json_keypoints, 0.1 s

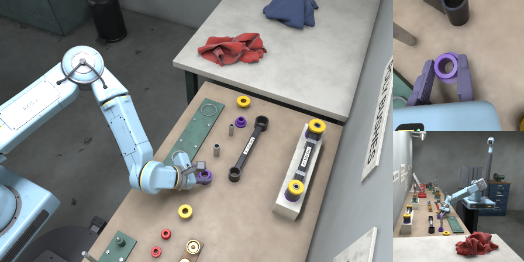R 432 -465 26, 57 -59 -57, -72 -69 -1, 34. Camera 58 -659 843, 51 30 -80, 46 -89 -4
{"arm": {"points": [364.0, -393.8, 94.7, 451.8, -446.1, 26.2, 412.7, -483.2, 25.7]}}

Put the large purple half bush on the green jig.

{"arm": {"points": [364.4, -393.6, 108.5, 440.4, -457.2, 40.0, 425.4, -471.5, 39.8]}}
